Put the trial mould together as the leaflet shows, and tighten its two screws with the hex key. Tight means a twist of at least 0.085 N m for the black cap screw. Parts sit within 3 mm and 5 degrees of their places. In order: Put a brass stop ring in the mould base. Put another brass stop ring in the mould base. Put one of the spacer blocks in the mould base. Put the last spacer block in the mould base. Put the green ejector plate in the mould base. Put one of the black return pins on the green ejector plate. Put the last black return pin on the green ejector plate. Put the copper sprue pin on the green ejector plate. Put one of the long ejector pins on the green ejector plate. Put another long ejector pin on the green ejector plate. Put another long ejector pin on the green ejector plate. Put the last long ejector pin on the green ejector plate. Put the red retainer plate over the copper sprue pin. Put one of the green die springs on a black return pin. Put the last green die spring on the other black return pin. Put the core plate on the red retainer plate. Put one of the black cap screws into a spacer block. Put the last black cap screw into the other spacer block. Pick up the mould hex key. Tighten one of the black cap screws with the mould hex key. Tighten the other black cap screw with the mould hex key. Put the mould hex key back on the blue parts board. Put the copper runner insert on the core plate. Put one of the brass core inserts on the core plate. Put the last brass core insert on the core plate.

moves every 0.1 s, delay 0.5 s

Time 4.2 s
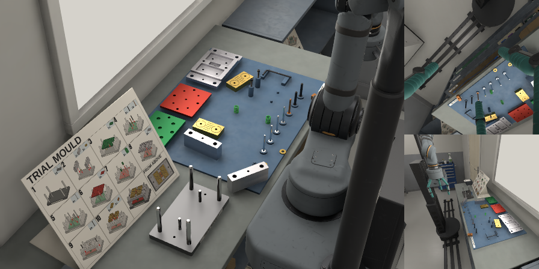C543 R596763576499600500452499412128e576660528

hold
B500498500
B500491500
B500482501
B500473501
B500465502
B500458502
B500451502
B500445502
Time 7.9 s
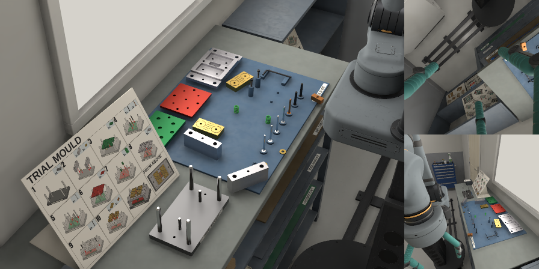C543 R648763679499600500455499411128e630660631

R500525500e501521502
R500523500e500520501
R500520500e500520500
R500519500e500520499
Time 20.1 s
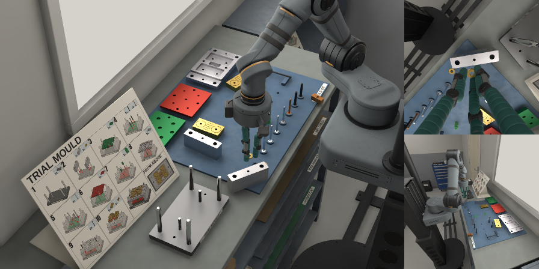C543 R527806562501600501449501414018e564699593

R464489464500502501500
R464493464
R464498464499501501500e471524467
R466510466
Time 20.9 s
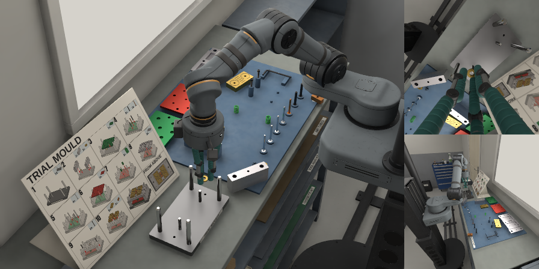C543 R495796531502600500445501416018e539710568

R497520499
R500510501
hold
hold
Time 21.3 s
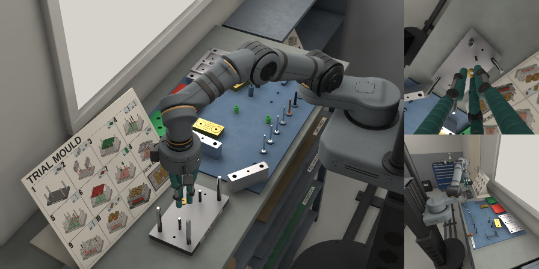C543 R483805518502600501444502417018e527723554

hold
R500501500
R500503500
R500505500
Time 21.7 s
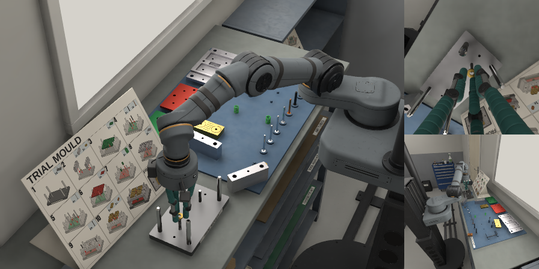C543 R481815516501600500444500417018e526728553

R500506500
R500506499
R500506500
R500504500
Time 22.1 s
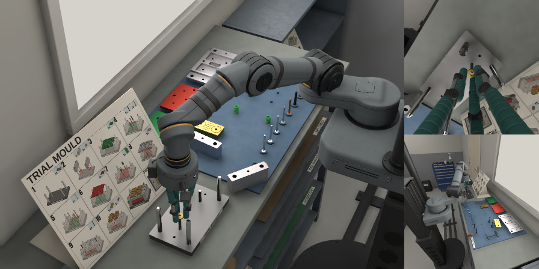C543 R481815516500600500444500417018e526728553

hold
hold
R500501500
R500506500
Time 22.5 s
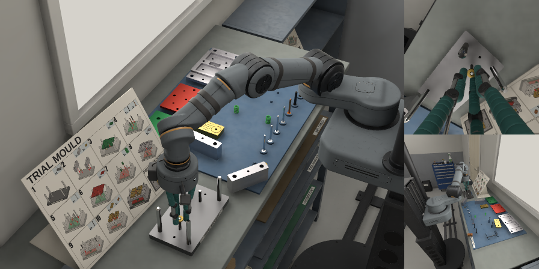C543 R481818516501600500444500417018e525730553

R500511500
R500516500
R500518500
R500514500
R500509500499500500512
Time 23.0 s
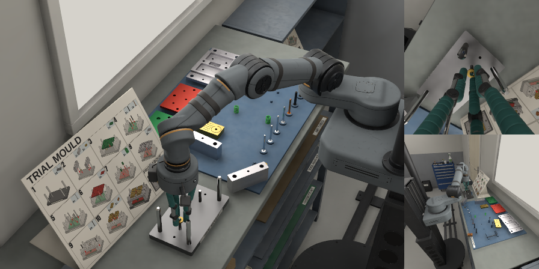C543 R481819516500600500444500417018e525730553

R500504500
hold
hold
hold
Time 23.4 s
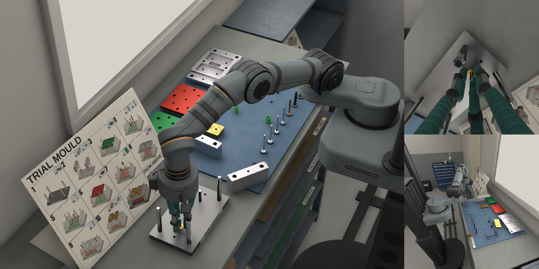C543 R481826516501600500444501417018e525734552

hold
R499493500
R500484501
R501470501500499500500
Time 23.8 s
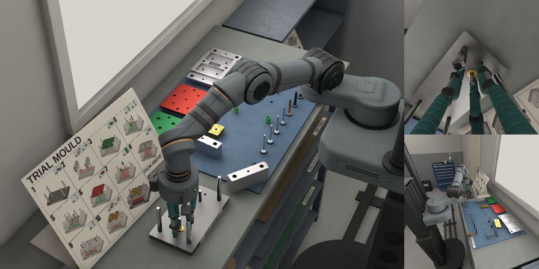C543 R481827516500600499444500417030e524735553

R504460503500497500500
R508456508500493500500
R514458515501487500500
R521467523501480499500
R528478529501474499500e523474528
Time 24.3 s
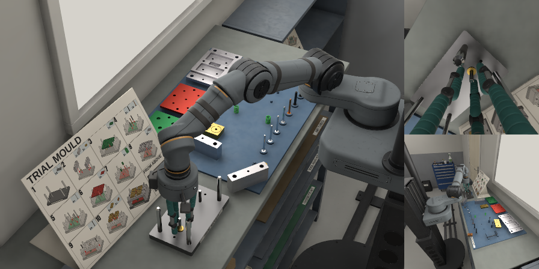C543 R481824516500600499444500417030e525733553

R533490535501469499500e527479534
R536499538501466499500
R537505538500465499500
R537506537500465499500
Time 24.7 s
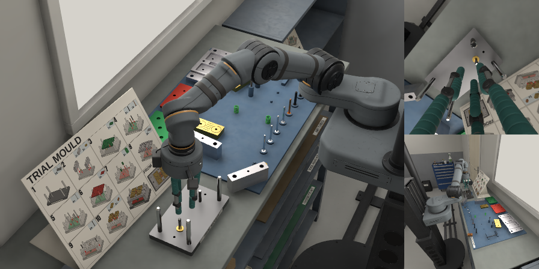C543 R485805520500600499454499411030e530720558

R537506537501466499500
R537506538501466499500
R536506538501466499500
R536506538501466498500
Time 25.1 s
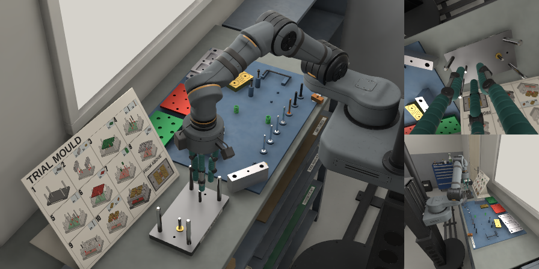C543 R498800534500600500497500400030e542710572

R536507537501466498500
R536509536500467499500
R534516535500469499500
R530524532501471499500
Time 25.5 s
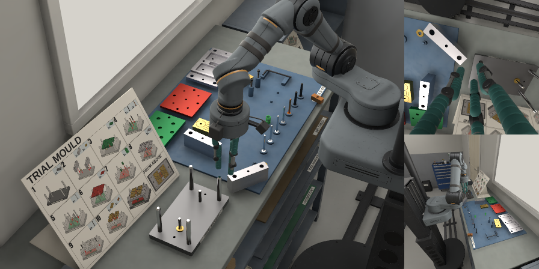C543 R515803551499600500549500413030e556702586

R522532523501478499500
R514535514501487499500
R507529507501494499500
R502519502500498499500
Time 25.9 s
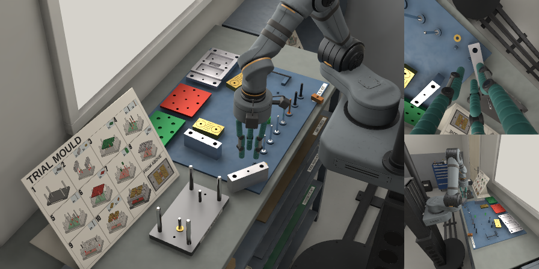C543 R531806567500600499586500449030e568696597

R501509501
R500502501500500500500
R500500500
hold
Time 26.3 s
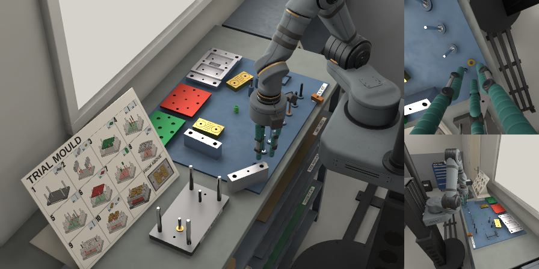C543 R541819578500600500598500480030e570697598

hold
hold
R500505500
R499510500
